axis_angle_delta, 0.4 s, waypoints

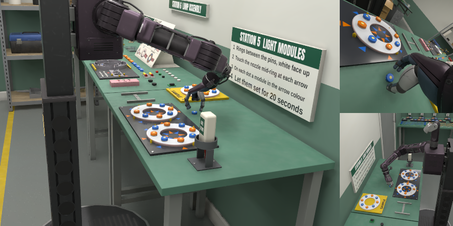R 432 -9 808, -1 0 -100, -64 77 0, 42, tips 12 12 104, 20 66 105, 5 67 105, -8 34 55, -18 33 50. Base. Camera -170 -1339 1303, 33 88 -34, 94 -34 4

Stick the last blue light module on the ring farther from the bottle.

position: 0.0 0.0 -0.4; rotation: 0.23 -0.95 -0.19 0.4; gripper: 2.9; thumb: 0.0 1.2 0.0; index: 0.0 -1.2 0.0; middle: 0.0 -1.2 0.0; ring: 0.0 0.0 0.0; little: 0.0 0.0 0.0
base: 0.0 0.0 0.0
